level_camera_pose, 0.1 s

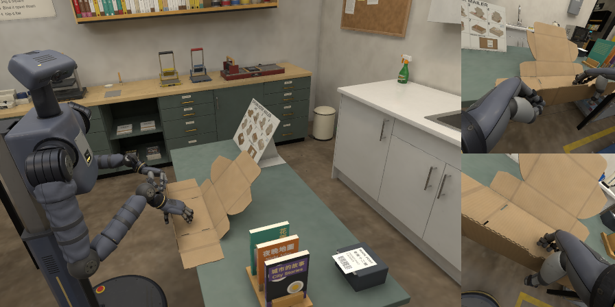R -281 845 1007, -6 99 11, 96 3 28, 77, tips 15 2 125, 21 93 126, 4 96 124, -13 91 122, -28 93 108. L -388 809 1196, 30 65 -70, -95 12 -30, 0, tips 13 -43 122, 22 -50 126, 4 -50 126, -12 -50 121, -28 -53 109. Base. Camera 1664, -3 47 88, 100 6 0
R430711502494599511596503528077t500500500i500500500m500500500r500500500l500500500 L403702549530565430405512470000t500500500i500500500m500500500r500500500l500500500 B500500500

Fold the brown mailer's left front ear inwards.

R430714501491599510596506527076t500501501m500498501 L413703550531565431406511469000i500501500m500502499l500499500
